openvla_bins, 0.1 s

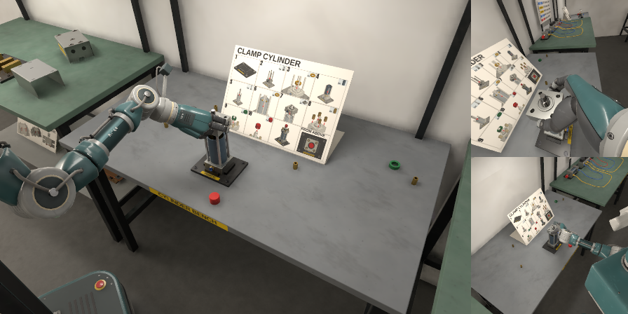R -61 -101 978, 43 8 90, 84 33 -43, 63, tips 15 6 124, 23 84 125, 6 84 125, -10 43 56, -22 42 51. Base. Camera 771, -6 -74 -67

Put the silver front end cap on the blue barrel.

128 128 129 128 128 128 128 128 128 128 128 128 128 129 128 128 128 128 128 128 128 128 128 128 128
